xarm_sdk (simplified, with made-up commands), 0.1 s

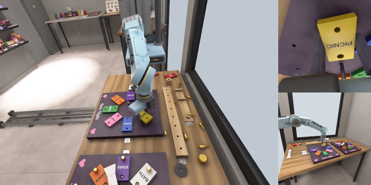R 764 27 30, 0 0 -100, 69 -72 0, 43. Base. Camera 1169 35 471, -78 -6 -62, 1 99 -10
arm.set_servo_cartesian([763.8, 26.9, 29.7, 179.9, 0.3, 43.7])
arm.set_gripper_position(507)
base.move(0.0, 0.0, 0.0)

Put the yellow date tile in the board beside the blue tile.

arm.set_servo_cartesian([763.4, 26.0, 23.2, 179.9, 0.3, 43.3])
arm.set_gripper_position(453)
